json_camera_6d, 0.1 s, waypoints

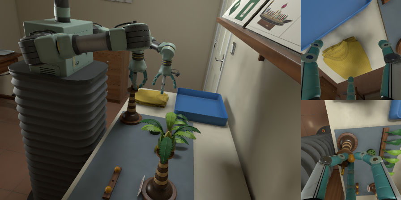R -73 -76 1136, -7 88 48, 72 38 -59, 17, tips 0 -15 146, 15 9 146, -14 8 146. L 86 -82 1367, -10 90 43, -18 41 -89, 142, tips 0 82 147, 71 -41 147, -71 -41 147. Base. Camera 648, 10 -90 -43
{"right": {"position": [-0.073, -0.076, 1.136], "rotation": [0.695, -0.301, 0.653, 0.716, 0.375, -0.589], "gripper": 0.017, "thumb": [0.000, -0.015, 0.146], "index": [0.015, 0.009, 0.146], "middle": [-0.014, 0.008, 0.146]}, "left": {"position": [0.086, -0.082, 1.367], "rotation": [0.980, 0.162, -0.118, -0.176, 0.415, -0.893], "gripper": 0.142, "thumb": [0.000, 0.082, 0.147], "index": [0.071, -0.041, 0.147], "middle": [-0.071, -0.041, 0.147]}, "base": [0.000, 0.000, 0.000]}

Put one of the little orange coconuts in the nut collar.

{"right": {"position": [-0.074, -0.075, 1.139], "rotation": [0.695, -0.301, 0.653, 0.716, 0.375, -0.589], "gripper": 0.002, "thumb": [0.000, -0.010, 0.144], "index": [0.009, 0.005, 0.143], "middle": [-0.008, 0.005, 0.143]}, "left": {"position": [0.085, -0.082, 1.367], "rotation": [0.980, 0.164, -0.117, -0.175, 0.411, -0.895], "gripper": 0.142, "thumb": [0.000, 0.082, 0.147], "index": [0.071, -0.041, 0.147], "middle": [-0.071, -0.041, 0.147]}, "base": [0.000, 0.000, 0.000]}
